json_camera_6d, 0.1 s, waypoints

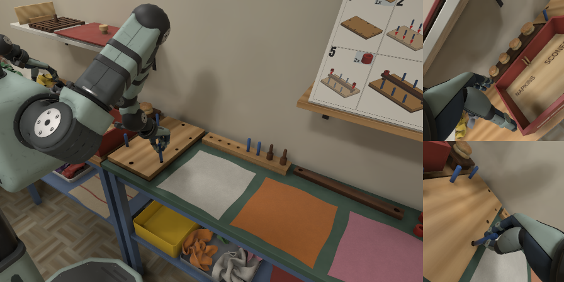R -180 26 1001, 0 80 60, 55 -50 67, 3, tips 12 30 105, 20 46 106, 5 45 105, -8 36 47. L -657 -226 1135, -2 82 58, -55 48 -69, 81, tips 13 10 103, 18 -89 104, 3 -89 105, -11 -90 102. Base. Camera 694, 2 -81 -58
{"right": {"position": [-0.180, 0.026, 1.001], "rotation": [-0.834, -0.333, 0.441, 0.552, -0.497, 0.670], "gripper": 0.003, "thumb": [0.012, 0.030, 0.105], "index": [0.020, 0.046, 0.106], "middle": [0.005, 0.045, 0.105], "ring": [-0.008, 0.036, 0.047]}, "left": {"position": [-0.657, -0.226, 1.135], "rotation": [0.836, 0.328, -0.440, -0.549, 0.477, -0.687], "gripper": 0.081, "thumb": [0.013, 0.010, 0.103], "index": [0.018, -0.089, 0.104], "middle": [0.003, -0.089, 0.105], "ring": [-0.011, -0.090, 0.102]}, "base": [0.000, 0.000, 0.000]}

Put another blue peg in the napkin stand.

{"right": {"position": [-0.181, 0.030, 1.004], "rotation": [-0.834, -0.335, 0.439, 0.552, -0.498, 0.669], "gripper": 0.001, "thumb": [0.016, 0.046, 0.099], "index": [0.017, 0.033, 0.101], "middle": [0.005, 0.041, 0.102], "ring": [-0.008, 0.036, 0.047]}, "left": {"position": [-0.657, -0.226, 1.134], "rotation": [0.836, 0.329, -0.439, -0.549, 0.477, -0.686], "gripper": 0.081, "thumb": [0.013, 0.010, 0.103], "index": [0.018, -0.089, 0.104], "middle": [0.003, -0.089, 0.105], "ring": [-0.011, -0.090, 0.102]}, "base": [0.000, 0.000, 0.000]}
